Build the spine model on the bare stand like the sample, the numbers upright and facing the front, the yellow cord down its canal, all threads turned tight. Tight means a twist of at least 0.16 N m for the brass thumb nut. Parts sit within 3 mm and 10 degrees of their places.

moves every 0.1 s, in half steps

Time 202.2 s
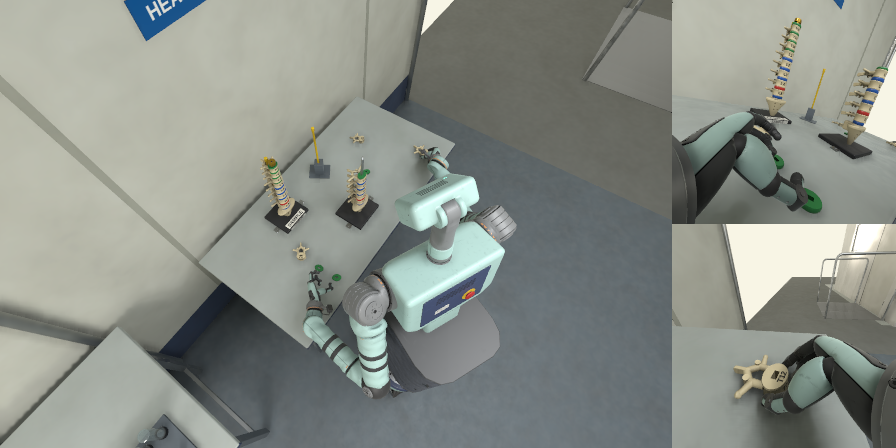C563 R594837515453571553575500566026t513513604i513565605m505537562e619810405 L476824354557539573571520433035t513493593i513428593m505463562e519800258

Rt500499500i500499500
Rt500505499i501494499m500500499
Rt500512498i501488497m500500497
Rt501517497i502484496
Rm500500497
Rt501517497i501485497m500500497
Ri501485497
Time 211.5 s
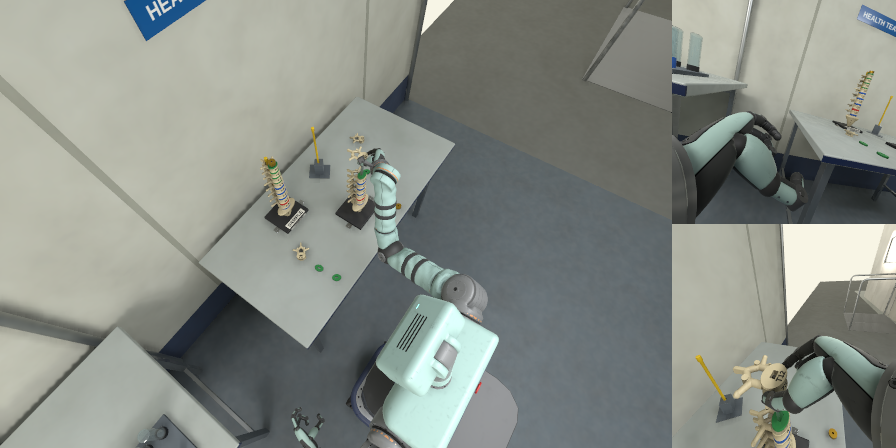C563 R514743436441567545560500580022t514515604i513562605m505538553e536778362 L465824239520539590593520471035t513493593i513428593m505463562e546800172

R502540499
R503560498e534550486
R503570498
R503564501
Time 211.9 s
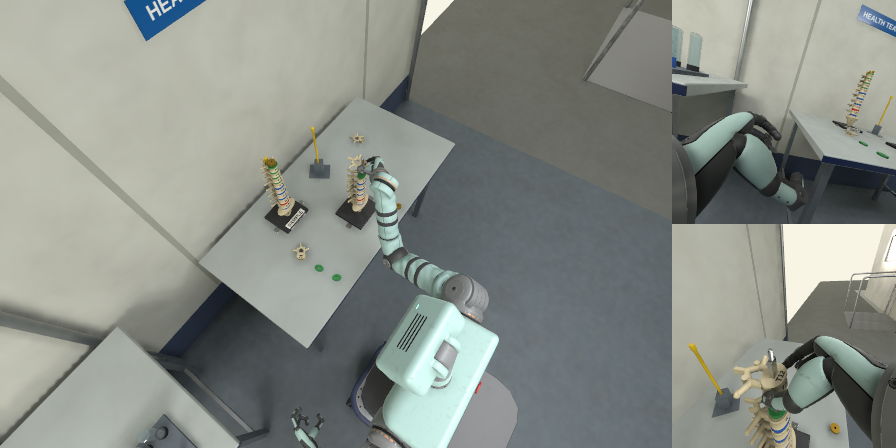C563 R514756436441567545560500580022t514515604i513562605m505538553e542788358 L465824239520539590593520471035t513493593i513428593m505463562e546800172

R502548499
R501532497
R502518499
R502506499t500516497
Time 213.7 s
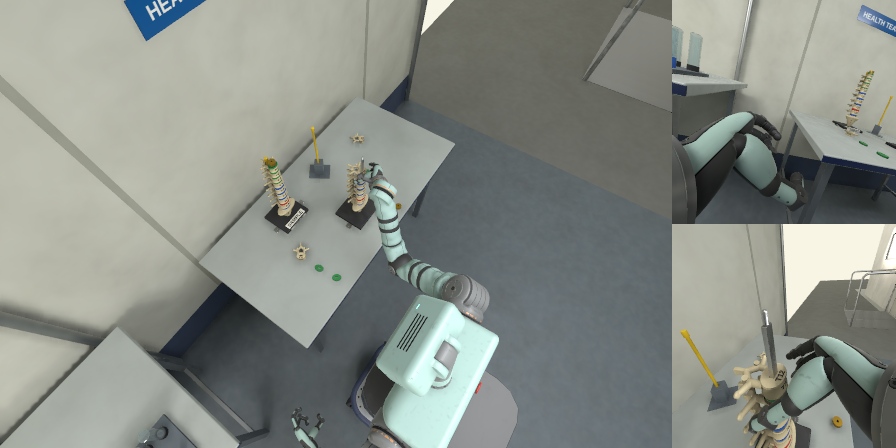C563 R514764436441567545560500580060t513490603i512589604m505536563e546794355 L465824239520539590593520471035t513493593i513428593m505463562e546800172

R525478480503500501500t500510499i500491499
R539486465507494500500t500510498e519522489
R547504453514486500500t500508496i500493495e547546477
R543540443520474501500t500505499i500498500e587576454
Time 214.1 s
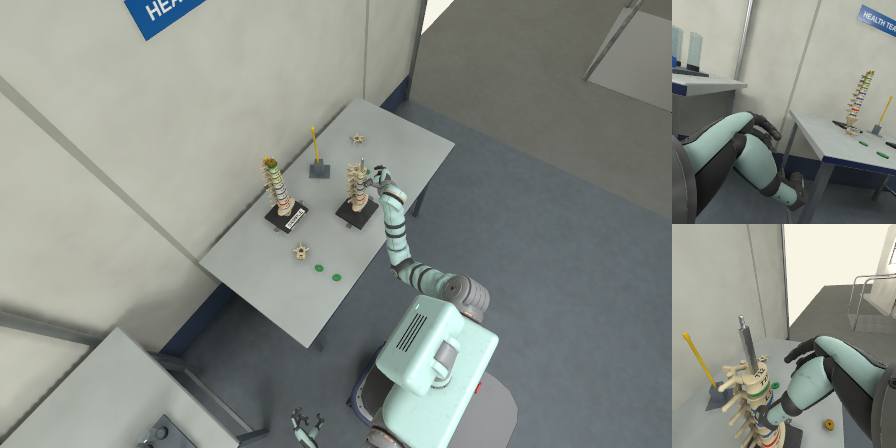C563 R521763429438564546556495583045t513500602i513579603m505536563e551799352 L465824239520539590593520471035t513493593i513428593m505463562e546800172

R533572436523462501500t500507501i500493500m500500498e628588431
R516588435521454502500t500501499i500499500m500501500e647576420
R498594438517450503500t500505499i500494499m500500499e645554421
R481594440511448502500t500509499i501491499m500500497
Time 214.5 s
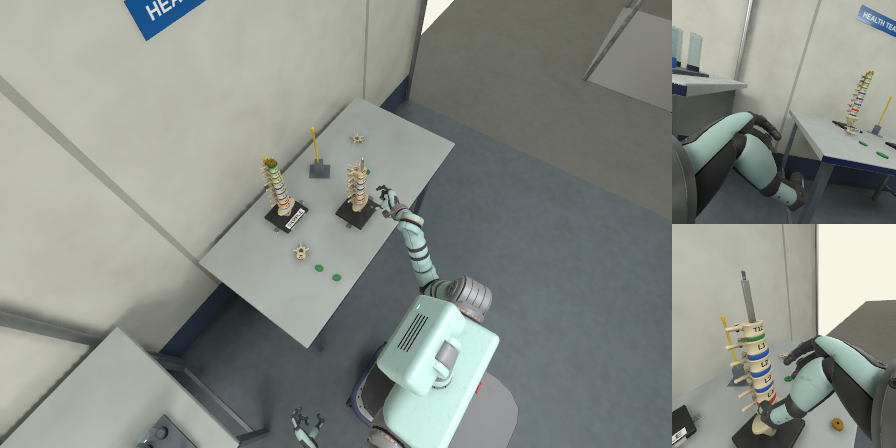C563 R525778417427558536532483593039t513504601i513575602m505537562e580815337 L465824239520539590593520471035t513493593i513428593m505463562e546800172

R469590441507444500500t501513499i501488499m500500497
R459586444504444499500t501510499m500500497
R450582445500444500500m500500497
R441578446497444495500
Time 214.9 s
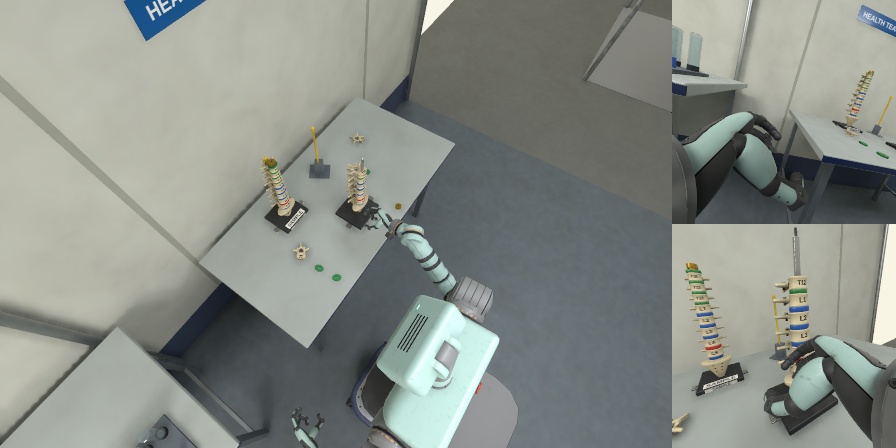C563 R515800402418557503488478597021t514516600i514563601m505537558e599815331 L465824239520539590593520471035t513493593i513428593m505463562e546801172

R435572448497444492500t500501499i500499498m500500497
R430566449496444491500t499498492i500501491m500500505
R424562450494444487500t500493492i499507491
R420558451496446483500t498489499i499513499e464472574
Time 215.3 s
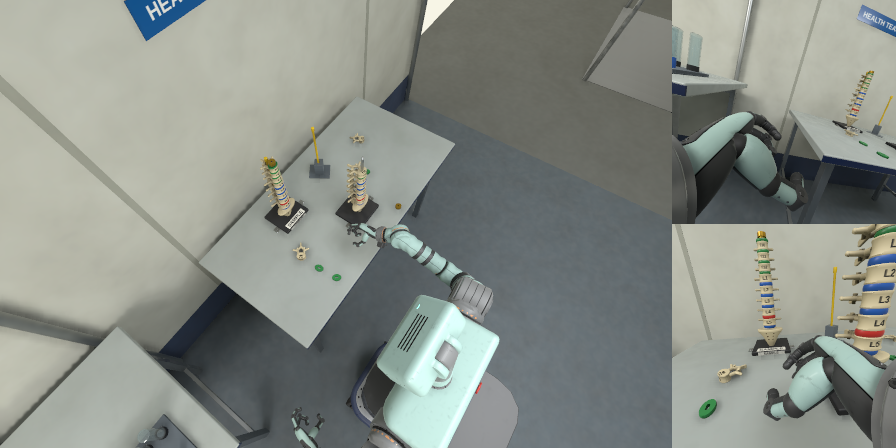C563 R500815389428562469449483584021t513516594i514563594m505536560e603809344 L465824239520539590593520471035t513493593i513428593m505463562e546801172

R417552450497448482500t498489504i499511505e438476565
R417546453498450480500t498491504e420476560
R419540456501454480500t499495502i500504503e408476549
R428534462502460482500t500496501e410480535
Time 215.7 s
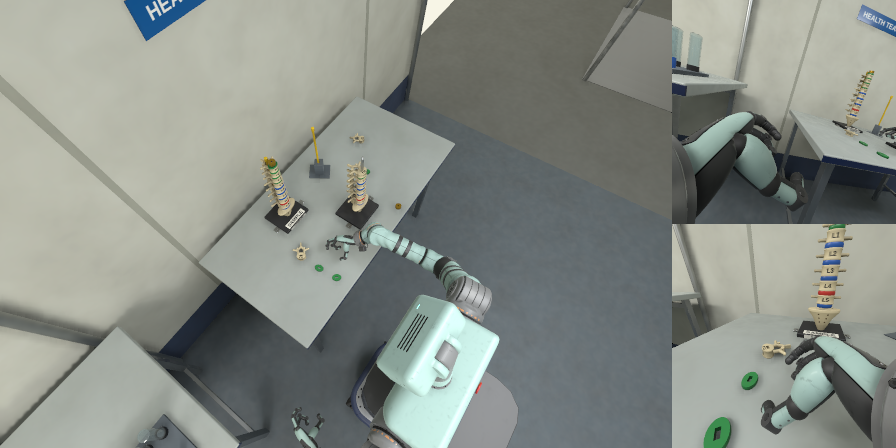C563 R482827378454570446420493559039t511504598i512575599m505537562e587805356 L465824239520539590593520471035t513493593i513428593m505463562e546800172

R440526469501470484500t501498501
R460518477502480489500
R475512485503488493500
R489504491
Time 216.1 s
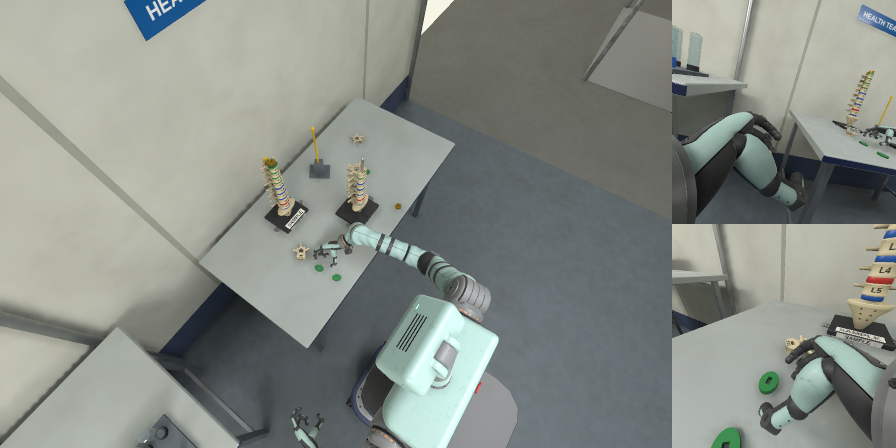C563 R473832373469574440411500546042t512502599i513577600m505537562e574802359 L465824239520539590593520471035t513493593i513428593m505463562e546800172

hold
hold
hold
R494512495500502500500t500505494i500495494
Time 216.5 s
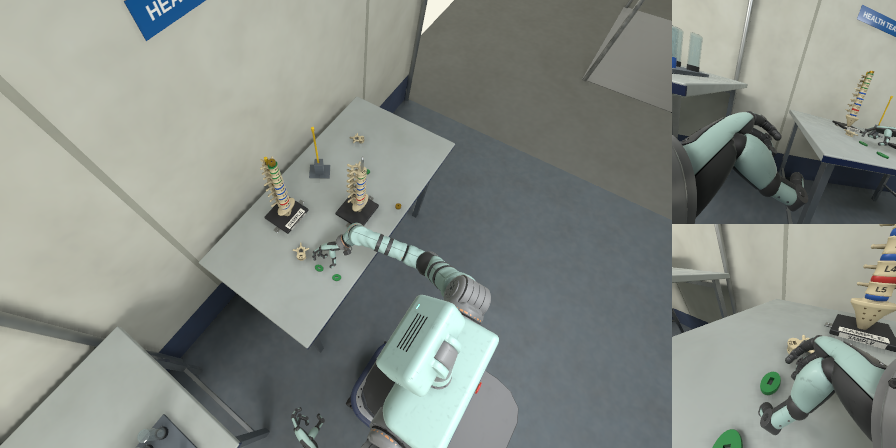C563 R472833373470574440411500545042t512502599i513577599m505537562e573802359 L465824239520539590593520471035t513493593i513428593m505463562e546800172

R485526489501506502500
R481530484t500505494i500495494
R485530481500502500500t500504496i500496496
R490522485t501505497i501495497
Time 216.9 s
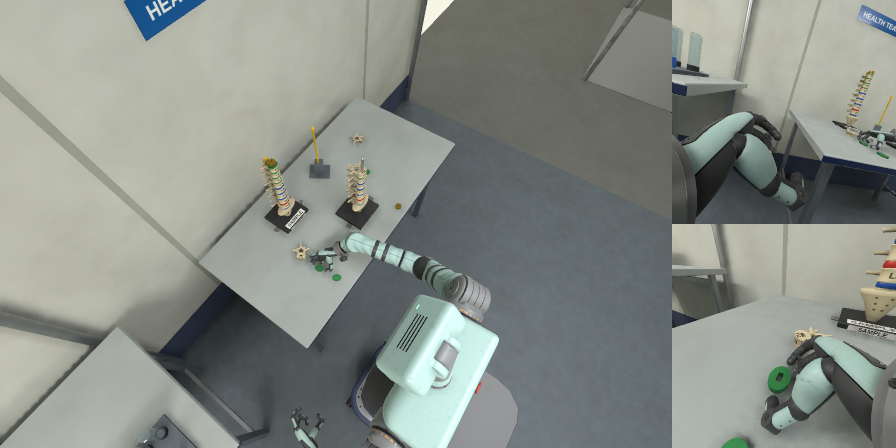C563 R468840369468574441412500547031t512509592i513569592m505537562e570804355 L465824239520539590593520471035t513493593i513428593m505463562e546800172

R494512492t501505498i501496499
R498504497i501495500
Rt500505500i500495501
Ri500495500
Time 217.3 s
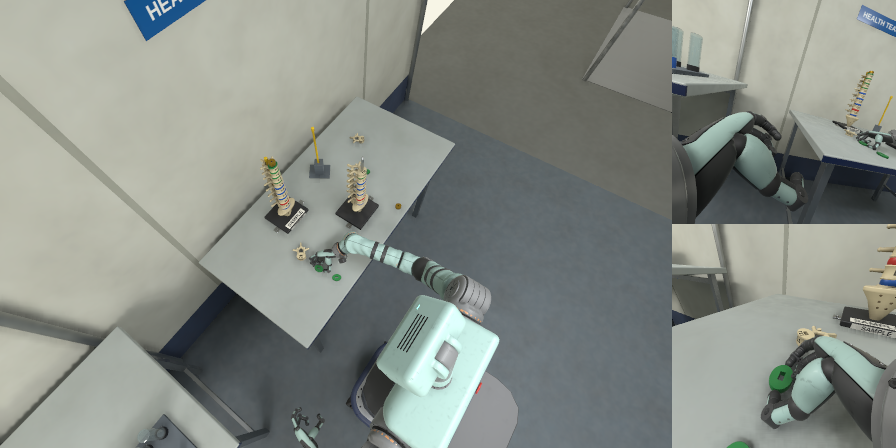C563 R468841369468574441412500547024t514514590i514564591m505537562e569804354 L465824239520539590593520471035t513493593i513428593m505463562e546800172

Rt500504500i500495500
Ri500495500
Rt499500500i500499500
Rt499503499i500496499m500500498
Rt499507498i501493497m500500497
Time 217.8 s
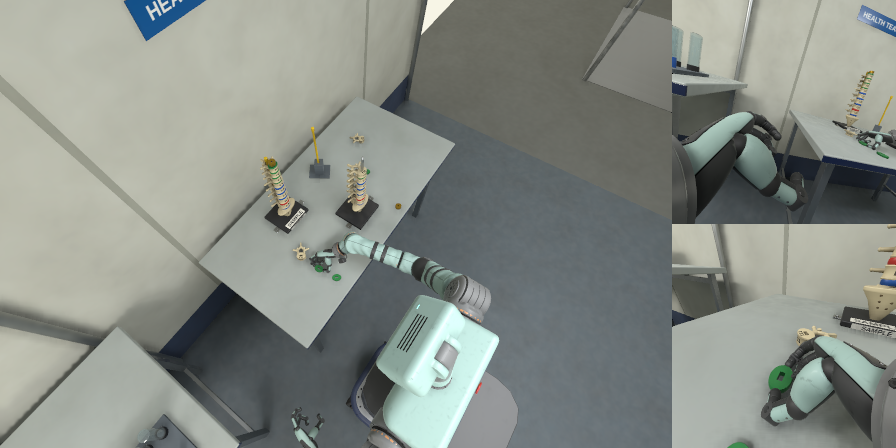C563 R467841369468574441412500547021t514515590i514561591m505537561e569804354 L465824239520539590593520471035t513493593i513428593m505463562e546800172

Rt499508498i501492497
Rt500510498i502490497m500500497
Rm500500497
hold
R503498501m500500497
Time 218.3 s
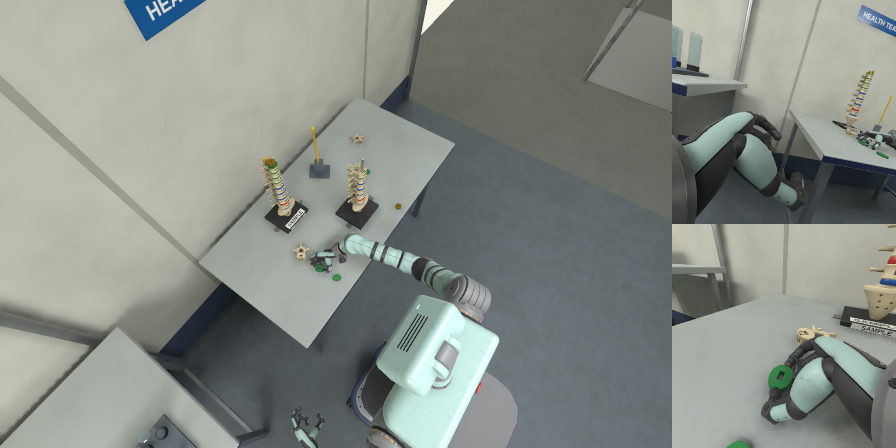C563 R468841369468574441412500547020t515516591i514561591m505537557e569804354 L465824239520539590593520471035t513493593i513428593m505463562e546800172

R503486501
R504468502501504502500
R511444509505514507500t500506498i501493498m500500498
R518422519507526510500t500504499i500495499
